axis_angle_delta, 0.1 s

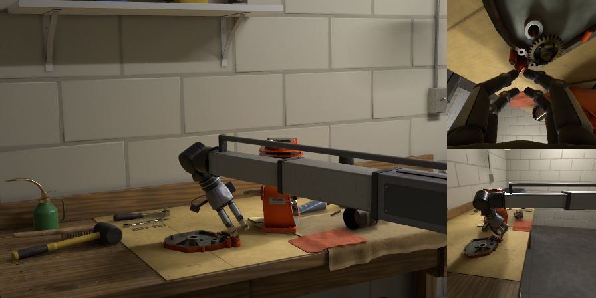R 775 -590 52, -46 -21 -87, 41 -91 0, 7, tips 18 -12 147, 18 12 147, -18 12 147, -18 -12 147. Camera 246 1074 531, 32 -94 -14, -95 -32 -2

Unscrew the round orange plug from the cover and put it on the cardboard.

position: 0.0 0.0 -0.3; rotation: 0.38 -0.92 0.04 1.8; gripper: 0.8; thumb: 0.0 0.0 0.0; index: 0.0 0.0 0.0; middle: 0.0 -0.1 0.0; ring: 0.0 0.1 0.0
